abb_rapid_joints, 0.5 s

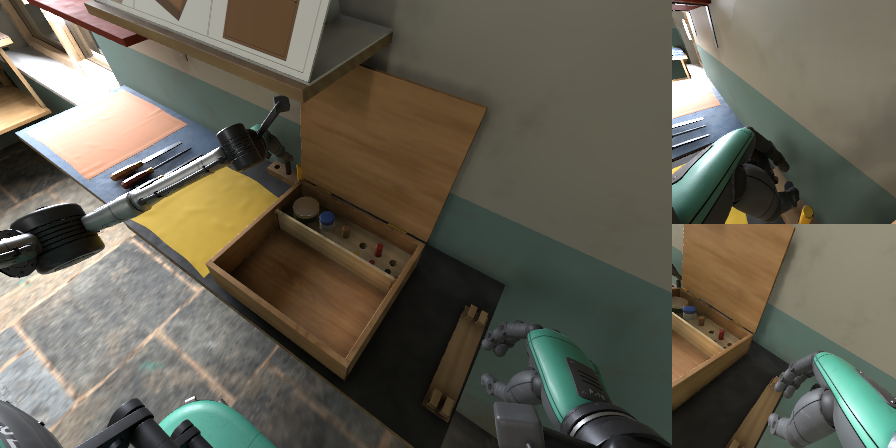R joints 95 98 -86 119 96 -43 14, 472 -334 154, 10 28 -96, 97 17 15, 26, tips 15 26 124, 24 67 126, 7 67 125, -10 40 66, -21 39 59. L joints 52 22 -38 86 -4 -86 111, 688 204 86, 59 -18 -79, -34 -94 -4, 11, tips 15 -28 124, 15 -66 126, 6 -43 74, -10 -40 66, -22 -40 59. Torso joints 237. Base. Camera 262 -227 566, 52 34 -78, 57 -82 3
T_ROB_R: MoveAbsJ [94.6,97.6,-86.2,119.3,95.6,-43.2,13.6], vmax, fine, tool0;
T_ROB_R: g_MoveTo 26.1;
T_ROB_R: Set_thumb [14.8,26.2,124.1];
T_ROB_R: Set_index [23.7,67.2,125.6];
T_ROB_R: Set_middle [6.5,67.3,125.4];
T_ROB_R: Set_ring [-9.6,39.9,66.1];
T_ROB_R: Set_little [-21.1,39.4,59.4];
T_ROB_L: MoveAbsJ [52.2,21.7,-37.9,86.3,-4.5,-86.0,111.1], vmax, fine, tool0;
T_ROB_L: g_MoveTo 11.4;
T_ROB_L: Set_thumb [15.3,-28.2,124.3];
T_ROB_L: Set_index [15.4,-65.9,125.7];
T_ROB_L: Set_middle [6.4,-43.3,74.0];
T_ROB_L: Set_ring [-10.0,-40.4,66.0];
T_ROB_L: Set_little [-21.6,-39.6,59.0];
Set_torso [237.4];
Set_base [0.0,0.0,0.0];

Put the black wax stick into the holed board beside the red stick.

T_ROB_R: g_MoveTo 26.3;
T_ROB_R: Set_thumb [14.6,25.8,124.5];
T_ROB_R: Set_index [23.6,67.4,125.6];
T_ROB_R: Set_middle [6.6,67.2,125.4];
T_ROB_R: Set_ring [-9.7,39.8,66.1];
T_ROB_R: Set_little [-20.8,39.5,59.4];
T_ROB_L: MoveAbsJ [50.6,20.9,-38.8,83.5,-6.6,-83.1,113.1], vmax, fine, tool0;
T_ROB_L: g_MoveTo 11.5;
T_ROB_L: Set_thumb [15.4,-28.7,124.3];
T_ROB_L: Set_index [15.3,-65.7,125.6];
T_ROB_L: Set_middle [6.3,-43.4,74.0];
T_ROB_L: Set_ring [-10.0,-40.3,65.8];
T_ROB_L: Set_little [-21.4,-39.5,58.6];
Set_base [0.0,-0.2,0.0];
